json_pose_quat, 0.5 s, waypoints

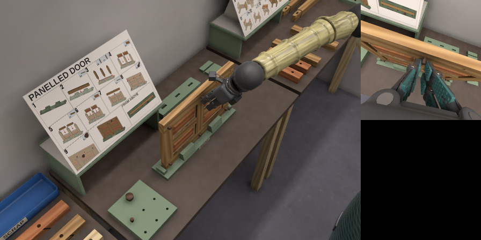R 731 -138 252, 56 -2 -83, -3 -100 0, 12. Camera 285 661 1187, 38 -54 -75, -81 -58 0
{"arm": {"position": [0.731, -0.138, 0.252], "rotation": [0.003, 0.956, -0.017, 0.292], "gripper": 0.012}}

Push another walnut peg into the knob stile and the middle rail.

{"arm": {"position": [0.742, -0.139, 0.253], "rotation": [0.002, 0.960, -0.017, 0.280], "gripper": 0.000}}
